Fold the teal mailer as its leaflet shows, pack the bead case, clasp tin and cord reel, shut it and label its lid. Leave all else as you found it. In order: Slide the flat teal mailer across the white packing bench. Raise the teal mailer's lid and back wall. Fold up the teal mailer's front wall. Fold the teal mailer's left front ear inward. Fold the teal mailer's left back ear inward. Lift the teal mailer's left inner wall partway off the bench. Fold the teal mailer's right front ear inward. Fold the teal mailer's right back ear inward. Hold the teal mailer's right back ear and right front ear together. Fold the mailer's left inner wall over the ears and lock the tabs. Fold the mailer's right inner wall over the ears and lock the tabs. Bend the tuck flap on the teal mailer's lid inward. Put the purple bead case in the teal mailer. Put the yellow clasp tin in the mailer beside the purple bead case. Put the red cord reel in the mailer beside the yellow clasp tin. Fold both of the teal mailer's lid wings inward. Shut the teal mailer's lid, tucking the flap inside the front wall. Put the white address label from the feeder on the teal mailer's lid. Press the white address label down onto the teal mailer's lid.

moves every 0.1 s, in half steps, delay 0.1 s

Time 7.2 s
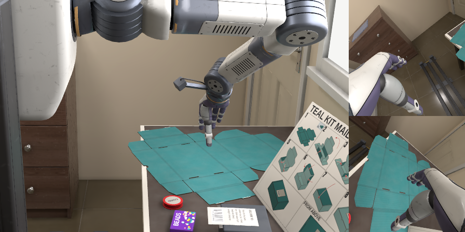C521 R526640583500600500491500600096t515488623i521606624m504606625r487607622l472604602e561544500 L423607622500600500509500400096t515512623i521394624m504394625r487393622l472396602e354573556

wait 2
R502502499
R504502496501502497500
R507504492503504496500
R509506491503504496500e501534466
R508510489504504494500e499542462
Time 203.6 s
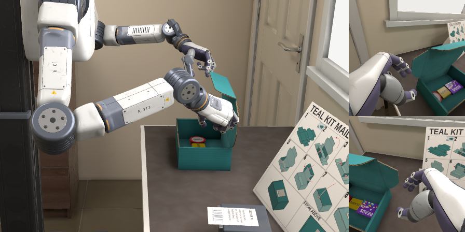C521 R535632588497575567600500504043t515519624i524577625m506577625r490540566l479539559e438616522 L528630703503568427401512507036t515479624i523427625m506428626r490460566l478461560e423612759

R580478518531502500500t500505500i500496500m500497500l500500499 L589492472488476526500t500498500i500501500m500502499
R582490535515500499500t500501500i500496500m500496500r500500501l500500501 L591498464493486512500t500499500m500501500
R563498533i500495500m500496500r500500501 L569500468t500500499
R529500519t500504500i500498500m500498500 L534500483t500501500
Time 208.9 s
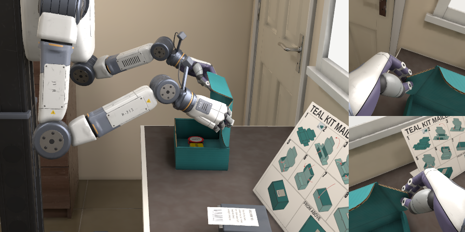C521 R539638606542564564584499445000t515541624i524553625m505553625r490543556l478542551e425639562 L535638683548565440422500438000t515459624i524446625m505447625r490457556l478458551e419637722

R474504537502536499500e460506587 L479504461499462498500e473516413
R478506542502536499500e465502588 L481506458499462498500e479510417
R484506544499538498500i497489496m500492496e474498587 L486506458499462498500e487508419
R486508545499534498500e483496571 L490506456499468498500i497512496m500508497e494504434
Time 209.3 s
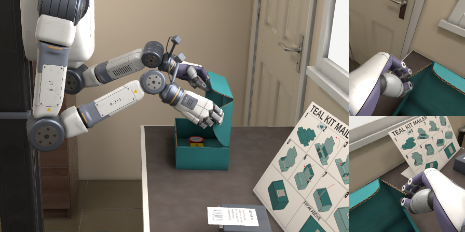C521 R534638611559563550566499425000t516540624i524554626m505551624r490543556l478542551e417640579 L531638677564563456442502419000t516460624i524445625m505448624r490457556l478458551e413641704

R489508546501526497500e491496549 L494508456498474496500e501502453
R489512541502516495500e493498517 L491510460497484495500e500500482
R485518532502508490500t498519492m500494497e488500484 L486518467500492491500t498481492i498511495m500507496e492500515
R478526524501500488500e483498457 L479524475500498487500e484498539
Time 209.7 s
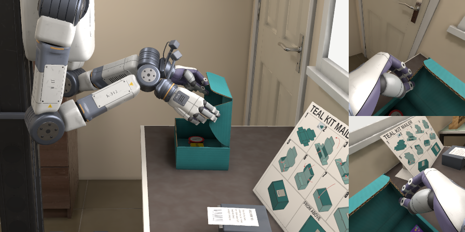C521 R532639617570560538550497413000t519539624i524556626m506551624r490543556l478542551e414639590 L529639672573560468458503409000t518461624i524443626m506448625r490457556l478458551e412641694

R476530519502496486500e481498443 L474530479499504485500e479494553
R477534516502494486500e484496436 L476532483499506485500e479492557
R478538513502494486500e490494434 L478536486500506487500t496481492m499508496e480492550
R478540511500494487500t496519492i497486494m499494497e495494436 L479538488498506487500e476492537
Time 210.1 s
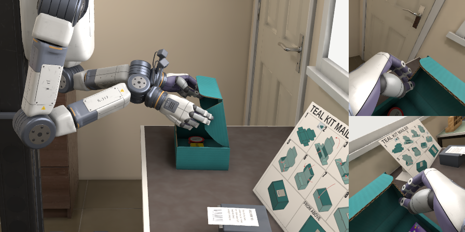C521 R527642617578551537547491412001t518539624i524557627m506552625r490543556l478542551e409639580 L524642671581551471461509408001t518461624i524441626m507447625r490457556l478458551e408640703

R479540508500492487500e499494436 L479538493498508487500
R482542504501492488500e501492444 L481540494500508487500
R485542501501492488500e497492457 L483540497500506487500e470492511
R487544500501494488500e492492470 L486542498501506488500e470492503
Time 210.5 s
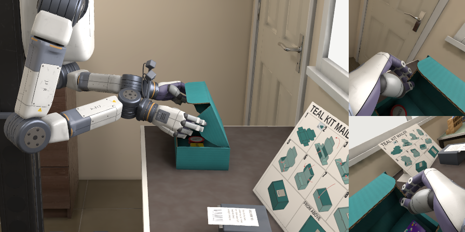C521 R522648616583540538547485413000t517539624i524557626m506552625r490543556l478542551e407637567 L519648671587540470462514409001t516460624i524442626m506447625r490457556l478458551e400638709

R488544499501494488500 L488542499501508488500
R493536499500494491500 L493534499502508490500
R497524504 L496520497
hold
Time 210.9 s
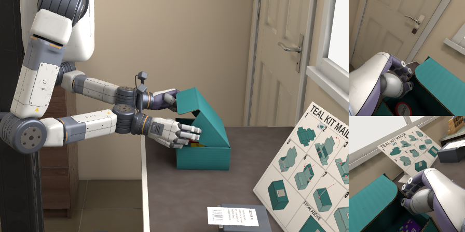C521 R520653615586533539547482413000t516540624i524556626m506553625r490543556l478542551e406636564 L517653672589533468461518410000t515460624i524443625m506447625r490457556l478458551e397637710

R503510505
hold
Rt498513495i498490497m500495498
Rt499505498i499497499m500498499
Rt500499500i500501500m500501500
Rt500497500i500503500m500503500
Rt499495500i500504500m500505500
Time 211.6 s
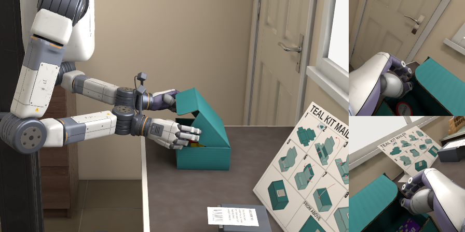C521 R519654615586533540547482414002t516539624i525558626m506553625r490543556l478542551e406636563 L517654672589533468461518410000t515460624i524443625m506447625r490457556l478458551e397637711

Rt499491500i500506499m500510500r500500503l500498504 Li497513496
R501502502498498501500t499494500i499505499m500508500r500499504l500499503
Ri498503499r500498507l501498505
Rr500499504
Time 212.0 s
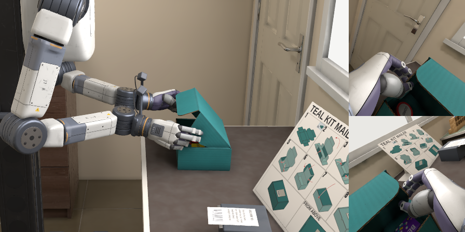C521 R519654616585534541548482414019t515531624i524566625m506563625r490542559l478540554e406636563 L517653672589533468460518410000t515460624i524444626m506447625r490457556l478458551e397637711

R493500499r500501503l500500502
R483500497t500499500r500500502l500500502
R476500496
R474498497t500498500m500502500
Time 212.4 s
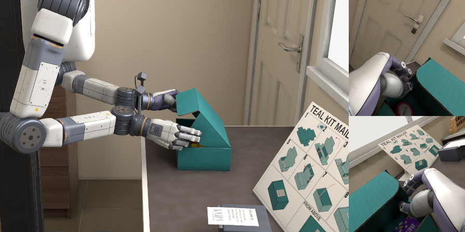C521 R517654615585535541548482414020t515530624i523566625m506564625r490541564l478540557e404635562 L517653672589533468460518410000t515461624i524444626m506448625r490457556l478458551e397637711

R476496492i501499500r500499502l500500502
R477496485t500497500i501501500m500503500
R476494474
R478490469499498503500t500497500i500503500m500503500l501500501
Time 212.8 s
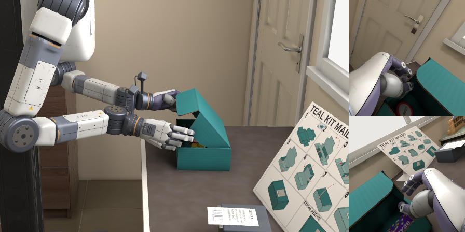C521 R513654614585535541549482414023t515528624i524566625m506566625r490540566l478539559e401633560 L517653672589533468460518410000t515461624i524444626m506448625r490457556l478458551e397637711

R493482472495482512500
R509472482490466521500t500497500i500503500m500503500e518472415
R519464488488456526500e550466393
R520462490489454528500t500497500i500503500m500503500e576458382
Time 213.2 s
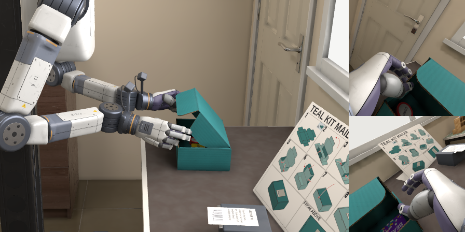C521 R511650609577542549559483421029t515525624i524569625m506569625r490540566l479539560e400628548 L517653672589533468460518410000t515461624i524444626m506448625r490457556l478458551e397637711

R522466491489454528500e600446377
R525472492487452529500t500497500i500503500m500503500e620430381
R530478492487452529500e631414391
R531478491487454529500t500496500i500503500m500503500e629400410
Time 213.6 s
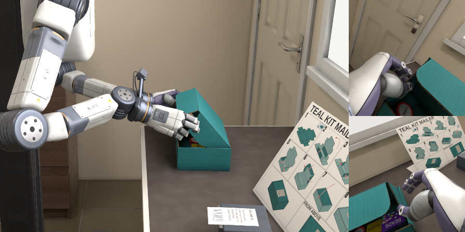C521 R514644608548559565584491446035t515522624i524572625m506572625r490540566l479539560e419618525 L517653672589533468460518410000t515461624i524444626m506448625r490457556l478458551e397637711

R527470491487454529500e623388424
R517460494487454529500t500496500i500503500m500503500
R513456498487454529500
R512456507489456528500t500497500i500503500m500504500
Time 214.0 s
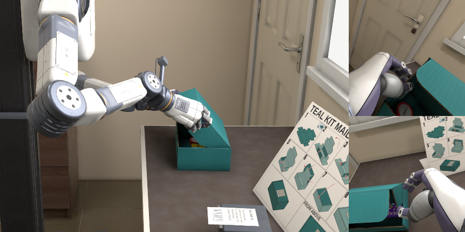C521 R518638607513572569597505477042t515518624i524576625m506575625r490540566l479539560e444596509 L517653672589533468460518410000t515461624i524444626m506448625r490457556l478458551e397637711

R519464529492464524500 Li497513495m500506497
R522474554494472519500t500497500i500503500m500503500
R521484574496482511500m500502500
R519492575498492505500
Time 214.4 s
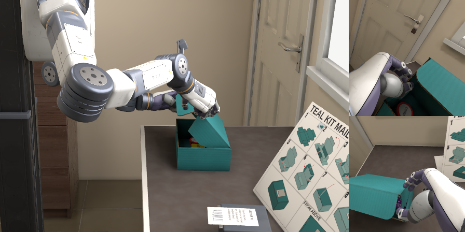C521 R520631612484576563598520501049t515515624i524579625m506579625r490540566l479539560e459590510 L517654672589533468460518410000t515461624i524444626m507448625r490457556l478458551e397637711

R511498550
R504500518
hold
hold
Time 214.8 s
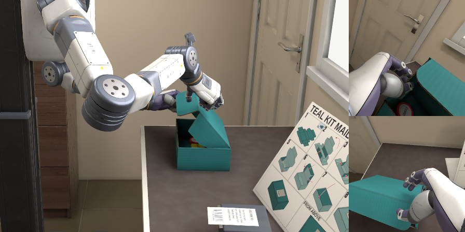C521 R522630622480576562597522505051t515514624i524580625m506580625r490540566l479539560e468598518 L517654672589533468460518410000t515461624i524445626m507448625r490457556l478458551e397637711

hold
R502514495501500506500t500499500i500501500
R502526490501500511500
R500528491
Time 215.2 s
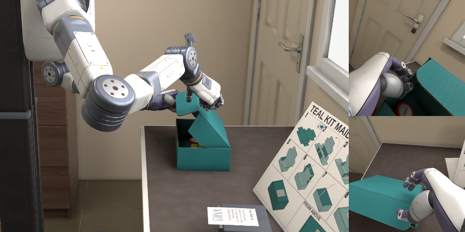C521 R522631622479576562597523504052t515514624i524580625m506580625r490540566l479539560e467598518 L517654672589533468460518410000t515461624i524445626m507448625r490457556l478458551e397637711

R496522496
R493518499500500496500
R493516499498500492500t501502500i500499500m500499500
R493514499497500486500t501501500
